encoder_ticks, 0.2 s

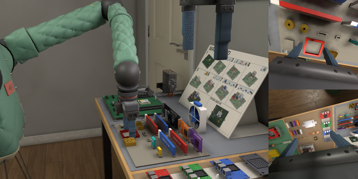R joints 0 113 19 106 -63 101 -158, 576 -591 362, 0 0 -100, 0 100 0, 110. L joints 112 10 -112 117 -78 64 100, 542 -153 13, 1 0 -100, -1 -100 0, 72. Torso joints 501. Base. Camera 324 -1054 435, 25 93 -28, 97 -26 -2
2053,3329,2266,3249,1333,3198,251,110,3324,2165,768,3381,1157,2781,3183,72,501,0,0,2048

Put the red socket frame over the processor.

2053,3329,2266,3249,1333,3198,251,110,3324,2165,769,3381,1158,2782,3183,32,501,0,0,2048
